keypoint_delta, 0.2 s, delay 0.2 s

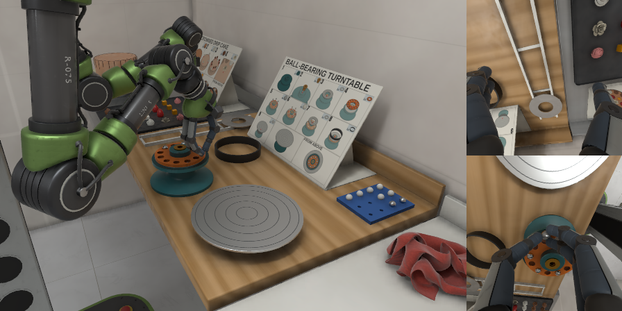R -78 396 833, 1 100 -1, -73 0 -69, 4, tips 0 -11 145, 12 11 147, -12 9 146. L -155 391 1255, 0 100 -1, -17 1 98, 126, tips 0 86 139, 12 -85 140, -12 -85 140. Base. Camera 522, 0 45 89, 100 0 0

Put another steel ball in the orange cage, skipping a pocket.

R402502524489501502505500501t500507498i500493498m500496499 L500500500t500500500i500499500m500500501 B500500500
